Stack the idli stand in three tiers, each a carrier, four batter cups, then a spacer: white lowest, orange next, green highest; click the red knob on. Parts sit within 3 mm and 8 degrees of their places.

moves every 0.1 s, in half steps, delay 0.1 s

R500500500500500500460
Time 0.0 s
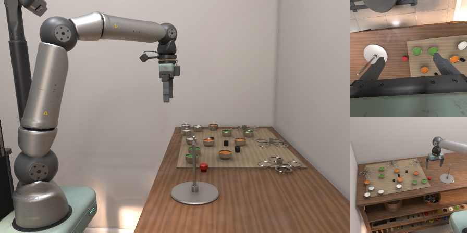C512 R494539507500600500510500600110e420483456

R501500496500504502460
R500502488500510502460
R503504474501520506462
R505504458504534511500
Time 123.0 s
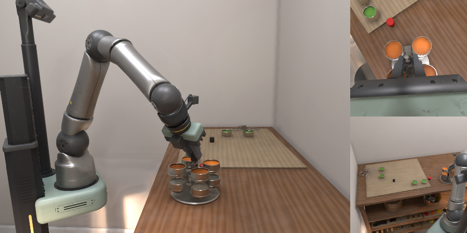C512 R515575453533582547582500442019e441489487

R500504500
hold
hold
hold
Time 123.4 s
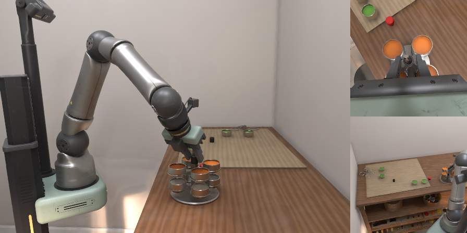C512 R515577453533582547582500442032e442490487

R494492490
R485482479
R467472467
R451466460
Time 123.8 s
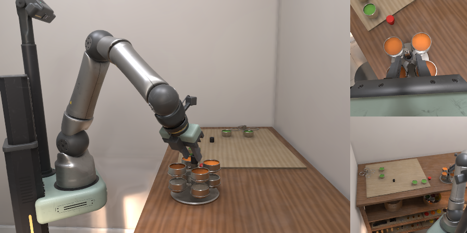C512 R512574450533582547582500442032e441489487

R441474472502502498500
R440486496504504498533
R455496530504504498500
R476504557504506496500
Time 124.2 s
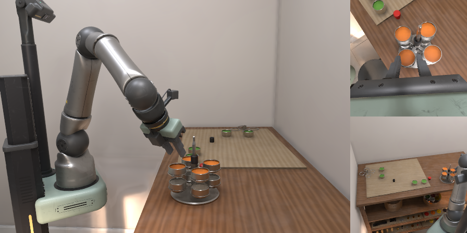C512 R500569446535581548580500440050e434486487

R501508586504508496500
R522508607506508496500
R536508615506506496500
R542510612504506496500
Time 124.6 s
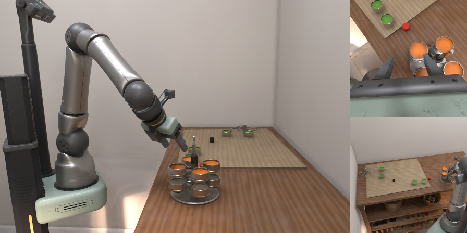C512 R501571467541577549577500436065e423482494

R548510610504506496500
R550510610504506496500
R550510610504508496500
R550508610506508496500
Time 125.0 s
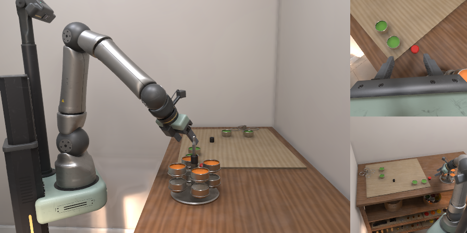C512 R512573491545575549574500432065e419481499

R550508610506506494500
R552510610504506494500
R552510610504506496500
R552510610504506494500
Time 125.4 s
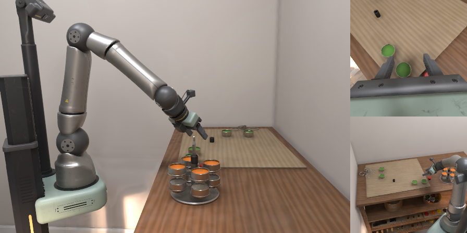C512 R525576519550571549570500428065e423481504

R552508610504508494500
R552508610504508494500
R552510610504506494500
R552510610504506494500
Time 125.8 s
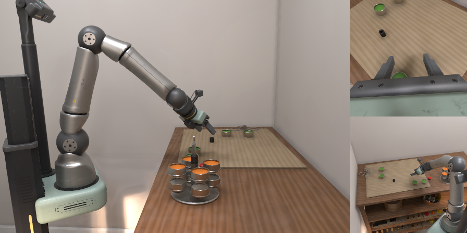C512 R535578541555568548566500425065e429483508

R552508610504506494500
R552508610504508494500
R554508610504508494500
R554508610504506494500
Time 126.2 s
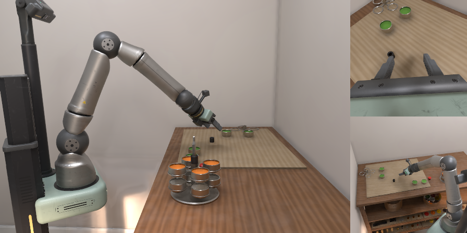C512 R546580566560565547562500421065e440487515

R554508610504506494500
R554508610504506494500
R554508610504506494500
R554506610504506492500
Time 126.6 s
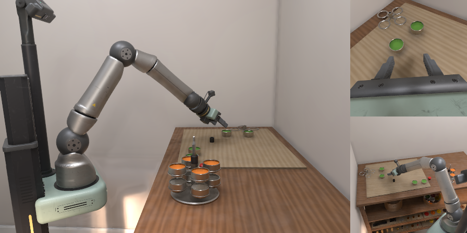C512 R557582591564561546558501419065e451495526

R556506610502506492500
R556506610502508494500
R558508606504508494500
R556508608504506492500
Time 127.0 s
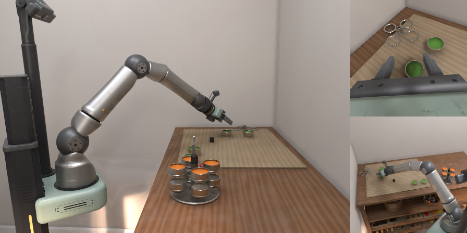C512 R568584615569558544553500415065e462508539

R550506598504506492500
R545504582
R532502557502502496500
R523502529502504496500
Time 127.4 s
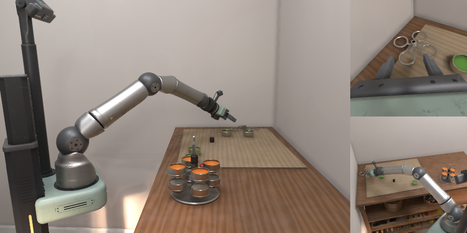C512 R577586636572554543550501414065e473527549

R511498514
hold
hold
R500500500
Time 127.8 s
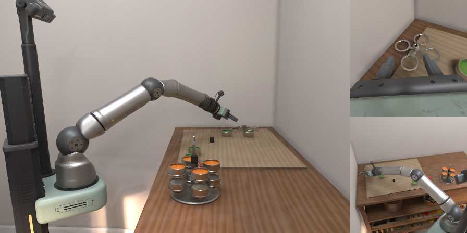C512 R579586639574553542549500413065e475532552

R502502502
R508508504
R516518507
R528534513
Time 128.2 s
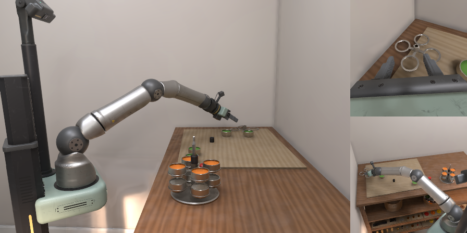C512 R581588639574553542549500413065e475534552

R531546517
R522546511
R508534504
R502524502
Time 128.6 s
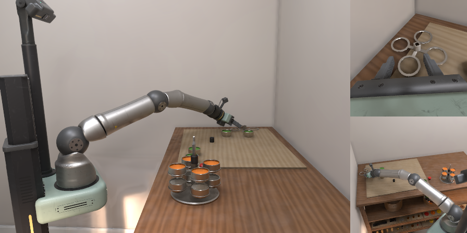C512 R586597642574553542549500413065e479546555

R500518500
R500506500
hold
hold
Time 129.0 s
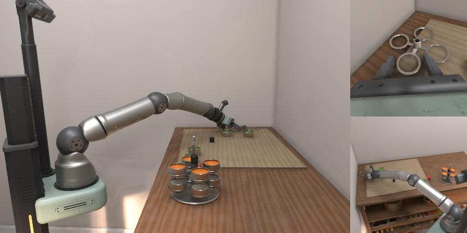C512 R586600642574553542549500413065e479548556

R500500500500500500482
hold
R500502500
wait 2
R500502500500500500490
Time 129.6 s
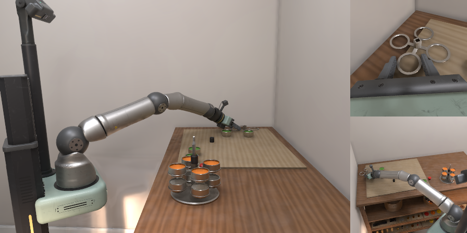C512 R586600642574553542549500413055e479548556

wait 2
R486500493
R469500485
R451500476e451420514
R445500468498500500500e429418533
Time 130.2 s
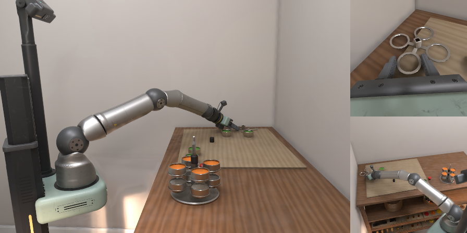C512 R582600641574553542549500413056e477542556

R451500470
R467498477500500500510
R482498487
R494496496
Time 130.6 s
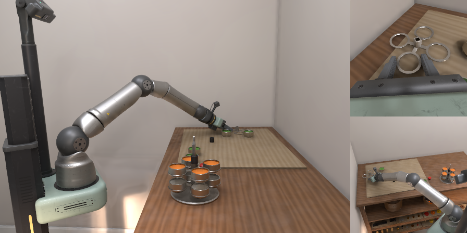C512 R572600635573553543550500414066e459529567

hold
hold
hold
hold
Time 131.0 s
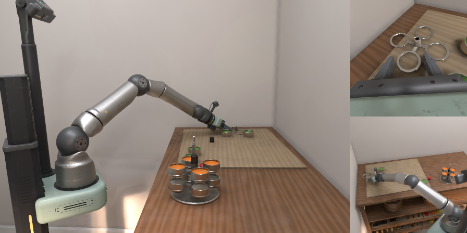C512 R572600634574553542550500413066e459529568

R500488500
R500474500
R506466498498494502500
R514466499498488504500
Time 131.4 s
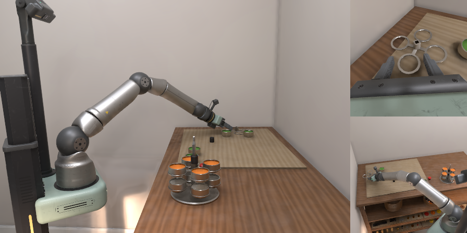C512 R572596634573553543550500414066e461527563

R520460495498486504500
R518468501496482506500e559520424
R528474497496476506500e567544426
R534476495496472508466e569566432
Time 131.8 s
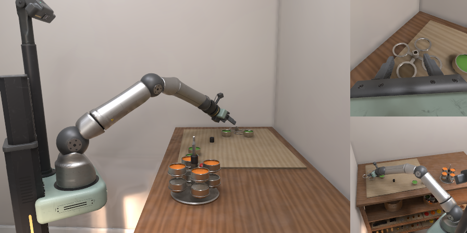C512 R576589634566557549560499420066e476527544

R532478495496474506500
R522486497496478504500
R512494498498486502500
hold
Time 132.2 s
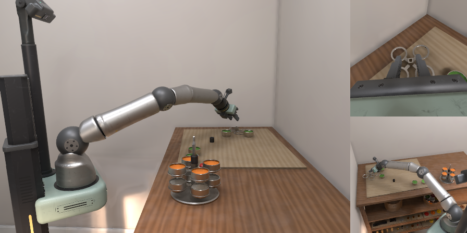C512 R582585632554562558573500432032e487541534

hold
hold
R500500500
R502504502
R508514508
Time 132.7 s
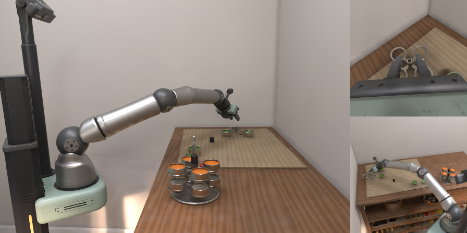C512 R583585632553561558574500433032e488542534

R513528517
R515546519
R513556515
R508548508
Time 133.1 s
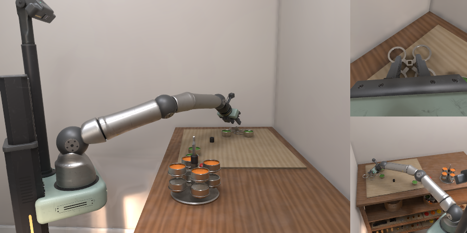C512 R585593636553561558574500433032e489549538

R504530502500500500500
R500514500
hold
hold
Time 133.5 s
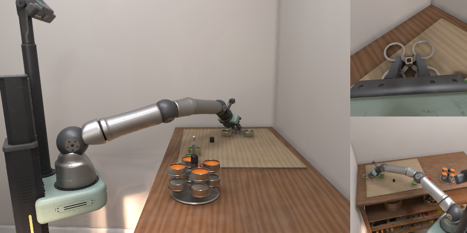C512 R586599636553561558574500433032e490554540

R500498500500500500476
R500500500
hold
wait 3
R500488502
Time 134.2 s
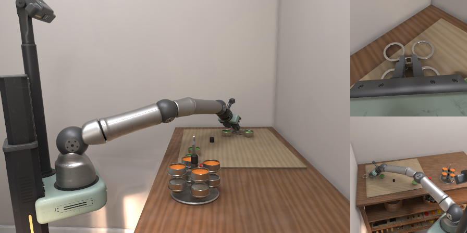C512 R586598636553561558574500433015e490554540

R500472498
R495452484
R487440462
R475442431500498500500
